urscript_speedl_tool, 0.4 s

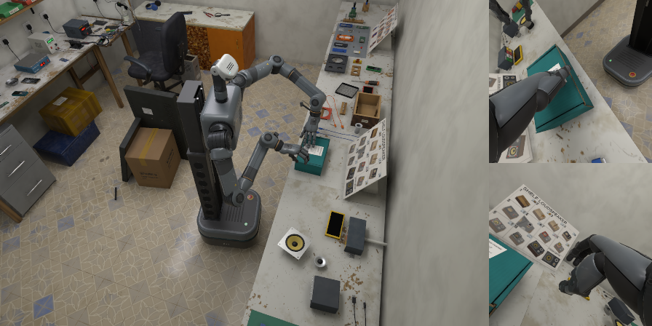R 247 1270 1105, 50 84 -20, 79 -54 -29, 45, tips 17 16 124, 26 78 125, 6 78 124, -15 77 121. L 337 1357 1392, 9 96 27, 26 -28 92, 27, tips 58 -103 74, 33 -140 100, 6 -152 103, -22 -145 97. Base. Camera 2260, -4 76 65, 100 5 0

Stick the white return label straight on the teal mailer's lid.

speedl(in_tool([-0.001, 0.000, -0.001, 0.00, 0.00, 0.00]), a=5) # right
rq_move(135) # right
set_thumb([0.000, 0.000, 0.000]) # right
set_index([0.000, 0.000, 0.000]) # right
set_middle([0.000, 0.000, 0.000]) # right
set_ring([0.000, 0.000, 0.000]) # right
speedl(in_tool([0.001, 0.004, 0.013, 0.00, 0.00, 0.00]), a=5) # left
rq_move(187) # left
set_thumb([0.000, 0.000, 0.000]) # left
set_index([0.000, 0.000, 0.000]) # left
set_middle([0.000, -0.004, -0.007]) # left
set_ring([0.000, 0.000, 0.000]) # left
set_base([0.000, 0.000, 0.000])
